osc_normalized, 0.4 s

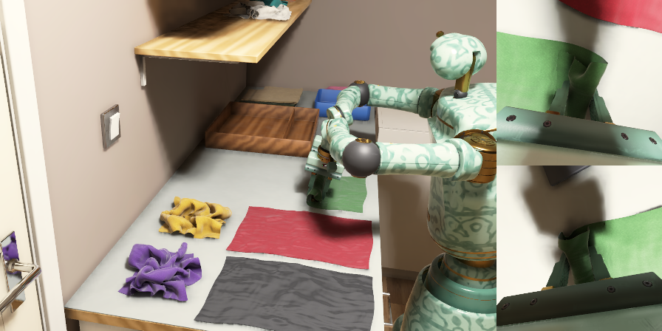R 509 -73 20, 20 -1 -98, -98 5 -20, 33. L 514 76 19, 19 -1 -98, 98 -5 19, 32. Base. Camera 466 1579 740, 16 -91 -39, -98 -19 3

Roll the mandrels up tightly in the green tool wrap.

[0.002, 0.000, 0.025, -0.012, -0.254, -0.004, 0.46, -0.006, -0.002, 0.019, -0.015, -0.257, -0.003, 0.47, 0.000, 0.000, 0.000]
